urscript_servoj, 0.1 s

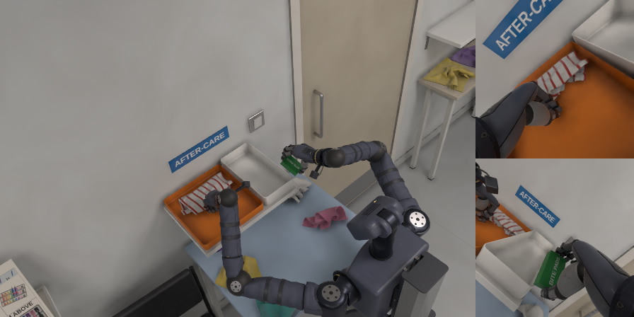R joints 108 26 -57 108 57 -98 60, 522 -41 457, 46 10 -88, 86 18 47, 74, tips 15 3 125, 21 91 126, 4 93 126, -12 92 122, -27 89 109. L joints 88 38 -42 84 54 -100 28, 638 270 349, 9 0 -100, -100 0 -9, 0, tips 14 -45 124, 22 -52 126, 4 -51 126, -12 -51 122, -27 -53 109. Torso joints 590. Base. Camera -385 777 1763, 60 -37 -71, -63 -77 -13
servoj([1.8774, 0.4530, -0.9948, 1.8893, 0.9865, -1.7115, 1.0402]) # right
rq_move(60) # right
set_thumb([0.015, 0.003, 0.125]) # right
set_index([0.021, 0.091, 0.126]) # right
set_middle([0.004, 0.093, 0.126]) # right
set_ring([-0.012, 0.092, 0.122]) # right
set_little([-0.027, 0.089, 0.109]) # right
servoj([1.5285, 0.6559, -0.7336, 1.4619, 0.9438, -1.7519, 0.4891]) # left
rq_move(255) # left
set_thumb([0.014, -0.045, 0.124]) # left
set_index([0.022, -0.052, 0.126]) # left
set_middle([0.004, -0.051, 0.126]) # left
set_ring([-0.012, -0.051, 0.122]) # left
set_little([-0.027, -0.053, 0.109]) # left
set_torso([0.590])
set_base([0.000, 0.000, 0.0000])

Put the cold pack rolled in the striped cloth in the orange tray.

servoj([1.8761, 0.4531, -0.9956, 1.8918, 0.9853, -1.7117, 1.0421]) # right
rq_move(99) # right
set_thumb([0.015, 0.030, 0.123]) # right
set_index([0.020, 0.074, 0.126]) # right
set_middle([0.004, 0.086, 0.125]) # right
set_ring([-0.012, 0.087, 0.122]) # right
set_little([-0.028, 0.090, 0.109]) # right
servoj([1.5415, 0.6680, -0.7583, 1.4623, 0.9647, -1.7421, 0.4981]) # left
set_thumb([0.016, -0.047, 0.122]) # left
set_index([0.021, -0.049, 0.125]) # left
set_middle([0.004, -0.050, 0.125]) # left
set_ring([-0.012, -0.052, 0.122]) # left
set_little([-0.027, -0.055, 0.109]) # left
set_torso([0.591])
set_base([0.000, 0.000, 0.0002])
